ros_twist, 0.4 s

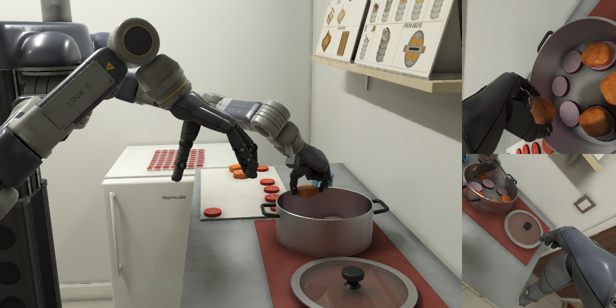R 358 -334 271, 0 0 -100, 99 17 0, 96, tips 15 -12 123, 21 106 124, 4 106 125, -13 107 122, -28 104 102. L 590 13 114, -5 42 -91, -99 -12 0, 32, tips 15 -14 124, 15 -79 125, 6 -44 66, -10 -41 60, -21 -40 54. Base. Camera 358 -1072 490, 4 97 -25, 100 -5 -2

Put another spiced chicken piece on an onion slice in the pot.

right_twist: {linear: {x: 0.000, y: 0.001, z: 0.000}, angular: {x: 0.00, y: 0.00, z: 0.00}}
right_gripper: {position: 0.096}
right_thumb: {thumb_x: 0.000, thumb_y: 0.000, thumb_z: 0.000}
right_index: {index_x: 0.000, index_y: 0.000, index_z: 0.000}
right_middle: {middle_x: 0.000, middle_y: 0.000, middle_z: 0.000}
right_ring: {ring_x: 0.000, ring_y: 0.000, ring_z: 0.000}
right_little: {little_x: 0.000, little_y: 0.000, little_z: 0.000}
left_twist: {linear: {x: -0.007, y: 0.021, z: -0.146}, angular: {x: 0.00, y: 0.03, z: 0.00}}
left_gripper: {position: 0.017}
left_thumb: {thumb_x: 0.000, thumb_y: 0.000, thumb_z: 0.000}
left_index: {index_x: 0.000, index_y: 0.000, index_z: 0.000}
left_middle: {middle_x: 0.000, middle_y: 0.000, middle_z: 0.000}
left_ring: {ring_x: 0.000, ring_y: 0.000, ring_z: 0.000}
left_little: {little_x: 0.000, little_y: 0.000, little_z: 0.000}
cmd_vel: {linear: {x: 0.000, y: 0.000}, angular: {z: 0.000}}
